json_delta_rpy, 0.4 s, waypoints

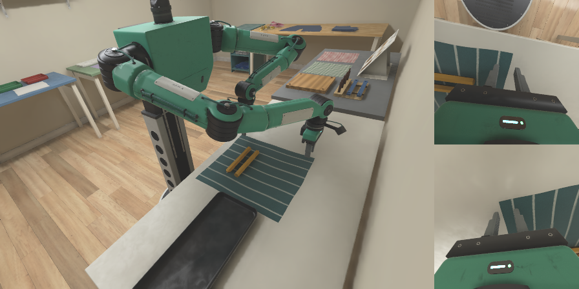R 630 137 37, 0 0 -100, 0 -100 0, 33. L 325 142 39, 0 0 -100, -1 100 0, 34. Base. Camera 785 -597 618, -53 60 -60, 79 61 -10

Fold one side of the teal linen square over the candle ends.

{"right": {"position": {"x": -5.2, "y": 3.5, "z": -26.0}}, "left": {"position": {"x": -1.6, "y": -1.2, "z": -28.0}}, "base": {"forward": -0.1, "left": -0.1, "turn_left": 0.0}}
